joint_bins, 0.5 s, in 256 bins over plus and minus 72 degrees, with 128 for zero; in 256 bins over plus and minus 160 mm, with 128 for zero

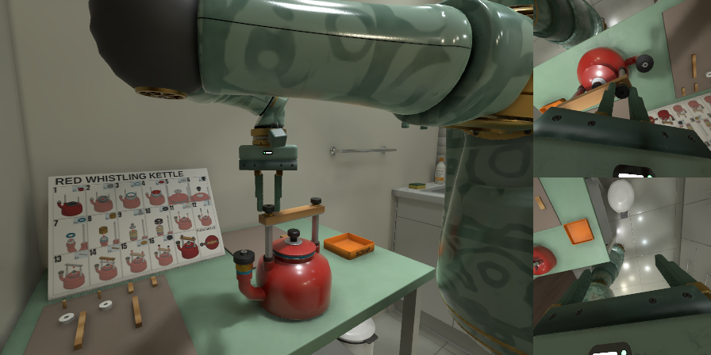R joints 163 52 -137 111 -87 108 -172, 381 -297 410, 3 1 -100, -1 -100 -1, 110. L joints 104 72 -97 128 -121 110 164, 357 308 224, 0 0 -100, 59 80 0, 23. Torso joints 392. Base. Camera -42 570 345, 83 -54 -13, -54 -84 0

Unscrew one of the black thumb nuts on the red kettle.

129 128 127 128 129 128 128 255 138 127 117 128 132 124 47 77 127 128 128 128
